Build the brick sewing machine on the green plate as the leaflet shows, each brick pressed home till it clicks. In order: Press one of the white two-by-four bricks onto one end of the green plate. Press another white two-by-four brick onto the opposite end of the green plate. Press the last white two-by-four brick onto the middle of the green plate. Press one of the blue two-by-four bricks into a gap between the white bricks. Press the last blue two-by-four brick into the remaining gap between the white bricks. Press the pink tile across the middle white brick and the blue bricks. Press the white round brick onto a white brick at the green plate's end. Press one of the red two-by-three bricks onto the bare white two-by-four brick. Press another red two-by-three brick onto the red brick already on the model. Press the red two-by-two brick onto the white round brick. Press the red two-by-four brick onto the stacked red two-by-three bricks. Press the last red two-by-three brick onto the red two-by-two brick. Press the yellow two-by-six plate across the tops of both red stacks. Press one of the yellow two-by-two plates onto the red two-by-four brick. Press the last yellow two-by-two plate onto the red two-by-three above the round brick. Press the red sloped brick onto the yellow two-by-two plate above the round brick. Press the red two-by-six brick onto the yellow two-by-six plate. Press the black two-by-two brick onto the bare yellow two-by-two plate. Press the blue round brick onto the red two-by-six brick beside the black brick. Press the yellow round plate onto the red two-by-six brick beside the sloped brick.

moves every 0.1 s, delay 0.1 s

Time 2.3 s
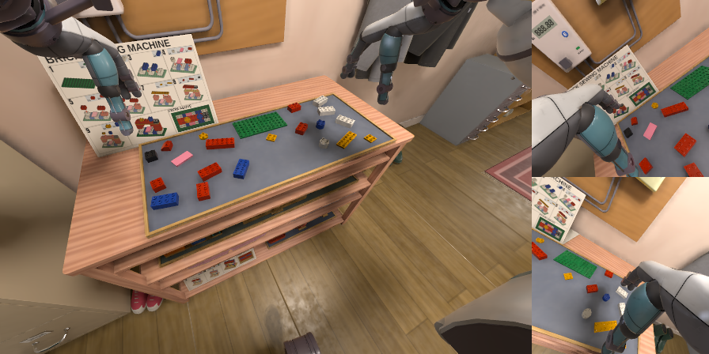C552 R562561373499600501467499594119t521486652i530630654m506630655e658554289 L426560341500600499532499405119t522514652i530370654m506370654e348540249

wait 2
L500498500e501505502
R500501500e501496498 L500495500e502506503
Re502493496 L500494500e503505503
Re502491496 L500492500e503502502
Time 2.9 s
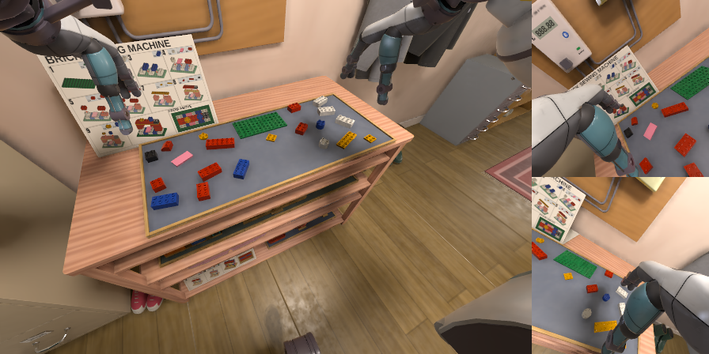C552 R562562373499600501467499594119t521486652i530630654m506630655e659553289 L426559342500600499532499405119t522514652i530370654m506370654e348543250

Re503489495 L500491499e503500502
Re503488495 L500489500e503498502
Re503486494 L500487500e504496502
R500501500e503484493 L500485500e504494502
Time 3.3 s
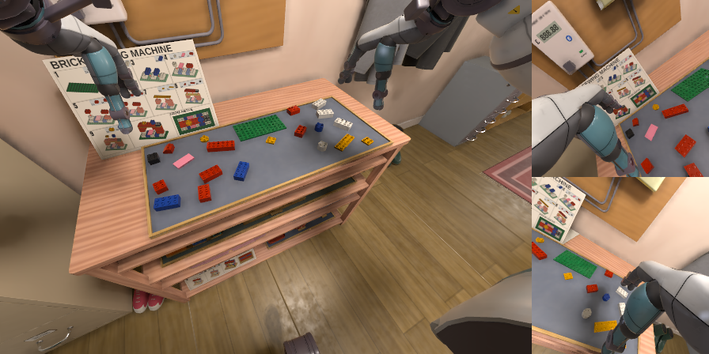C552 R561566374499600501467499594119t521486652i530630654m506630655e659553288 L426559343500600499532499405119t522514652i530370654m506370654e349546252

Re504482493 L500484500e504493501
Re504482493 L500484500e504492501
Re504481493 L500482500e504489501
Re503480493 L500481500e504488501
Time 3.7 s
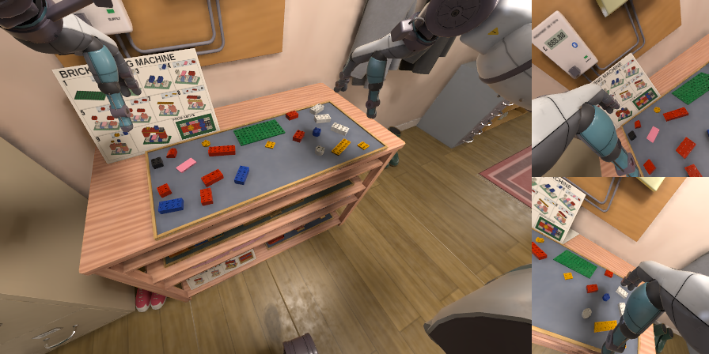C552 R561574376500600501467499594119t521486652i530630654m506630655e660553287 L425560344500600499532499405119t522514652i530370654m506370654e350550254

Re503479493 L500479500e504487501
R500501500e503479494 L500478500e504486501
Re503479494 L500478500e504485501
Re502480494 L500478500e504484500
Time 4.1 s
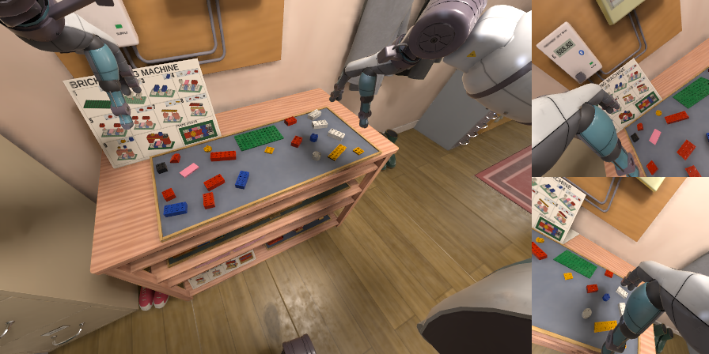C551 R560584378500600501467499594119t521486652i530630654m506630655e660554287 L424560347500600499532499405119t522514652i530370654m506370654e351554257

Re502480495 L500476500e504482500
R500501499e502481495 L500476500e504482500
Re501482495 L500476500e504483500
Re501483496 L500477500e504483499
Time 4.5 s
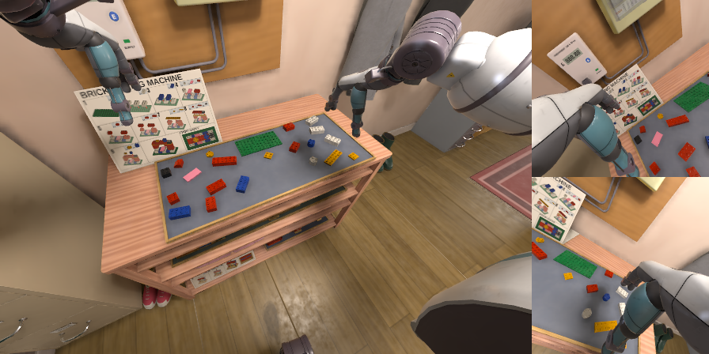C552 R559595380500600501467499594119t521486652i530630654m506630655e660557287 L423559349500600499532499405119t522514652i530370654m506370654e352557259

Re500484496 L500476500501500500500e504482499
Re500486497 L500477500e504482499
Re499488497 L500478500e505483499
Re499488496 L500479500e505482498
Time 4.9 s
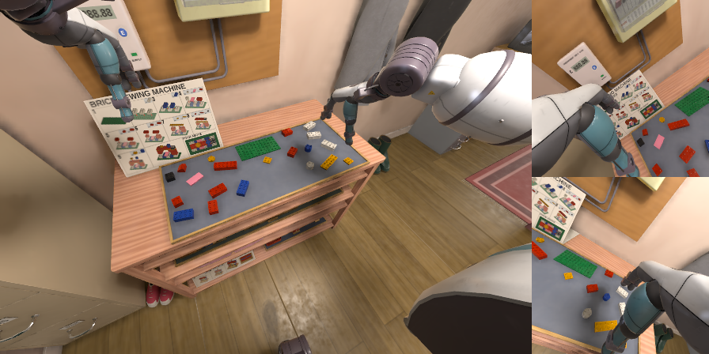C552 R558605383500600501467499594119t521486652i530630654m506630655e659561289 L422559352500600500532500405119t522514652i530370654m506370654e353560262

R500499500e499487496 L500479500e505481497
Re498488496 L500481499e505482496
Re498489496 L500483500e505482495
Re498490496 L500484500e505482494
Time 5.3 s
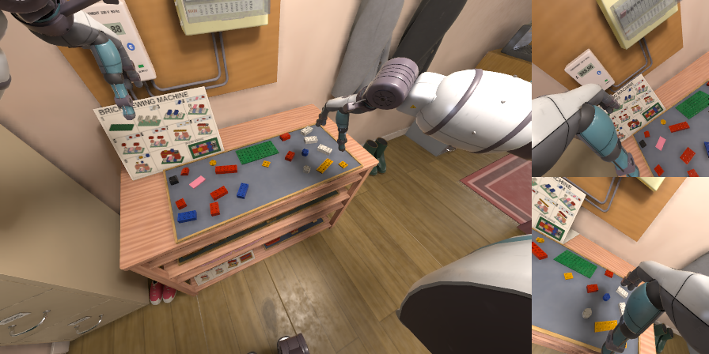C552 R556614387500600501467499594119t521486652i530630654m506630655e657565291 L421561356500600500532500405119t522514652i530370654m506370654e354561264

R500499500e498492496 L500486500e505485495
Re498494496 L500488500e505489496
Re498495497 L500490500e505492497
R500499500e498496497 L500491500e505493498
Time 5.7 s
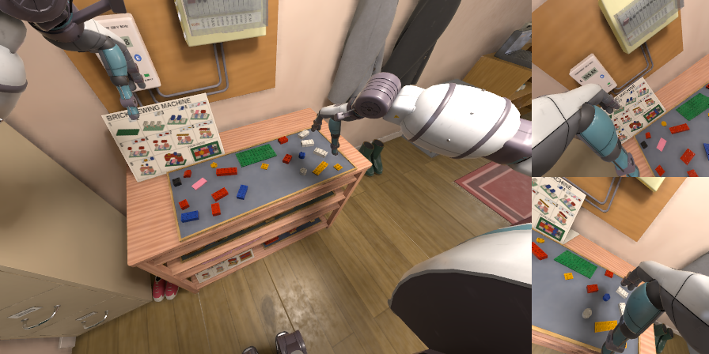C551 R555623392500600501467499594119t521486652i530630654m506630655e654571295 L419565361500600500532500405119t522514652i530370654m506370654e354565267

Re499497498 L500493500e505495499
R500498500 L500495500e505498500
L500497500499500500500e505501501
L500498500e504503502
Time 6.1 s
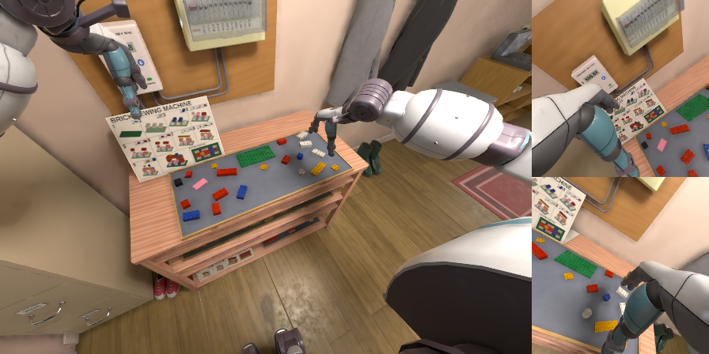C551 R554627395500600501467499594119t521486652i530630654m506630655e652575297 L418567364500600499532499405119t522514652i530370654m506370654e355569269

L500500501e502503501
Le501502501
hold
hold
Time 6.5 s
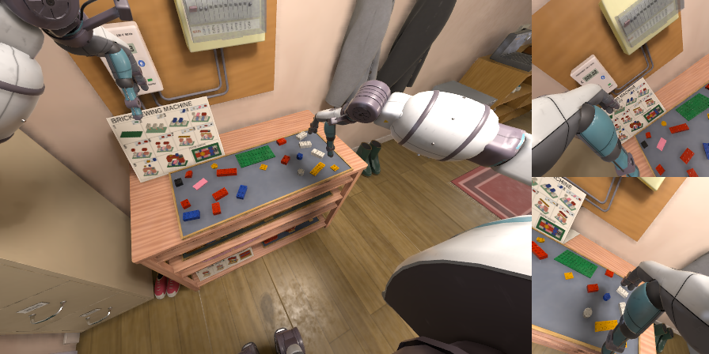C552 R554627395500600501467499594119t521486652i530630654m506630655e652575297 L418567365500600499532499405119t522514652i530370654m506370654e355570270

L500499499
hold
R498499500500500501500
R496500501500500503500
R494501501499501505500
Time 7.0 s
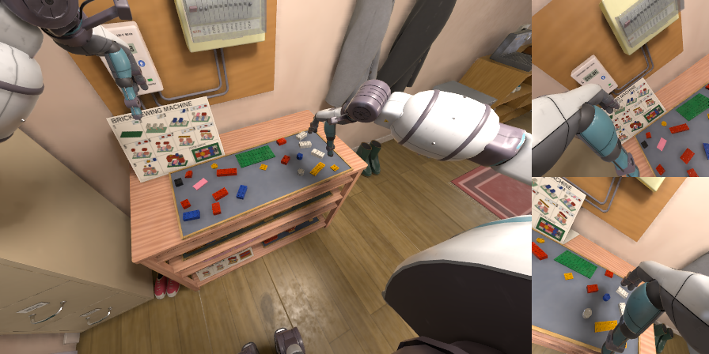C552 R553627395499600501467499594119t521486652i530630654m506630655e652575297 L418567364500600499532499405119t522514652i530370654m506370654e355570270

R491501501499501506500
R488502501499501508500
R485502502498502510500
R484502502498502512500e498504501
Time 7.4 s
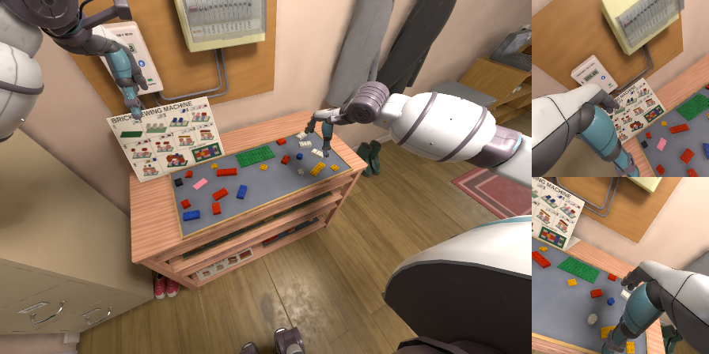C552 R548628396489599499469497595119t521486652i530630654m506630655e651578297 L418567364500600499532499405119t522514652i530370654m506370654e355570270

R482502503498503513500e498503501
R480501503497503515500e498506500
R478499504496504517500e497508500
R478500504496505519500e496510500
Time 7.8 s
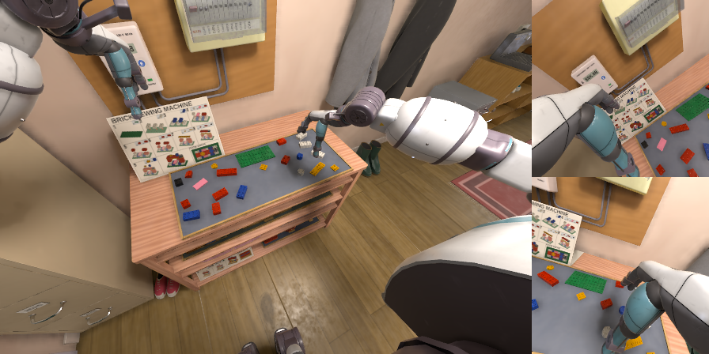C551 R538629397465594495475496597119t521486652i530630654m506630655e650580298 L418567364500600499532499405119t522514652i530370654m506370654e355570270

R478497507496505521500e497510499
R478496507495506522500e496511499
R478493509495507523500e496512499
R480491511494508525500e495512499
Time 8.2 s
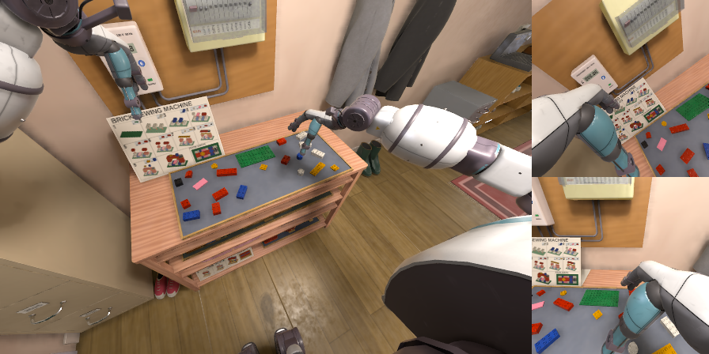C552 R528626400441580493483496598119t521486652i530630654m506630655e648585298 L418567364500600499532499405119t522514652i530370654m506370654e355570270

R483491513493509527500e495514498
R487487516494511528500e495514497
R491487518493512529500e494516497
R496486520492513530500e494516497
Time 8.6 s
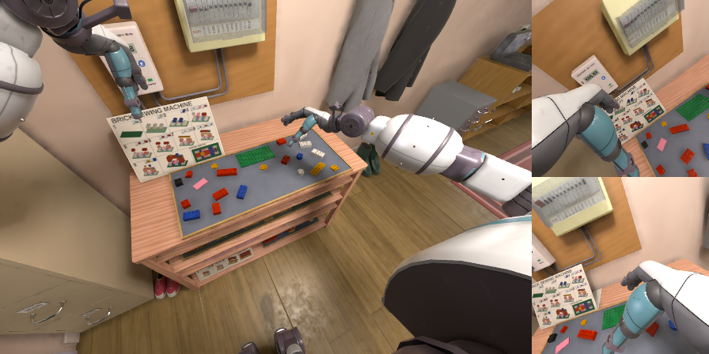C552 R521621406414551497497501600119t521486652i530630654m506630655e646591297 L418567364500600499532499405119t522514652i530370654m506370654e355570270

R502487523492514531500e493517497
R509488526492515532500e493518496
R517489528492516533500e492519495
R525493529492517533500e491520494
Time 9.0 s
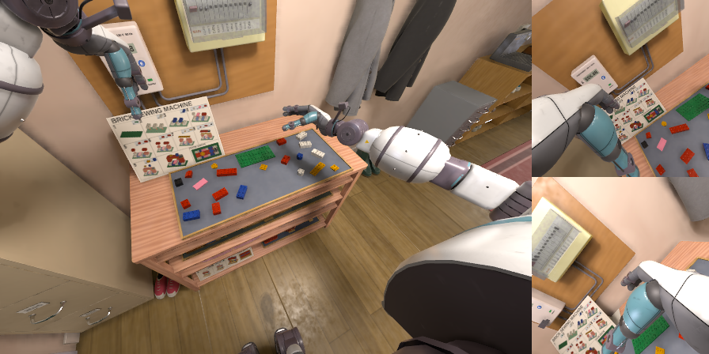C552 R523612418401502516516519597119t521486652i530630654m506630655e643597296 L418567364500600499532499405119t522514652i530370654m506370654e355570270

R534495530492518534500e490521494
R541500530493520535500e490522494
R546502527494521535500e489521495
R550501525494522536500e488521496
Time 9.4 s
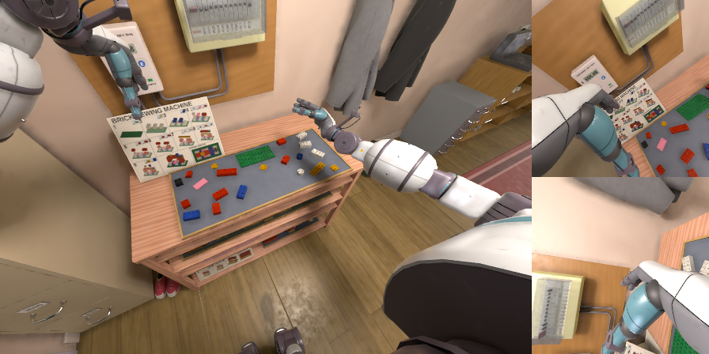C552 R541609432420458543527539588119t521486652i530630654m506630655e639606293 L418567364500600499532499405119t522514652i530370654m506370654e355570270

R552499522495523537500e485521498
R551500518496524538500e482522501
R549498515497525539500e479522504
R544500511496525539500e475522507
